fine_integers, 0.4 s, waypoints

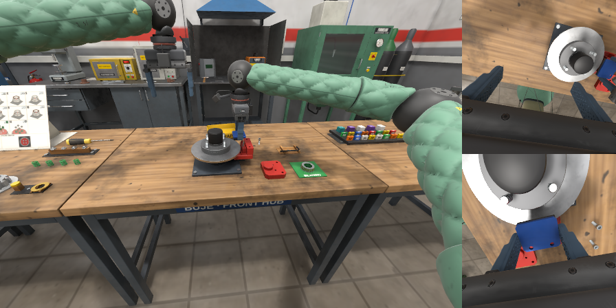R 753 -102 130, 0 0 -100, 100 -1 0, 59. L 750 124 288, 0 0 -100, 0 -100 0, 110. Base. Head -6 31. Camera 153 -9 409, 85 -9 -53, -10 -99 0
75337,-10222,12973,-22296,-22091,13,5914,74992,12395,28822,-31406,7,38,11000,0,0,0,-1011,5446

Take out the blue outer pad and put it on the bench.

76923,-14403,16973,-22294,-22132,72,4916,74992,12395,28822,-31409,6,22,11000,-9,-20,-2,-1015,5446
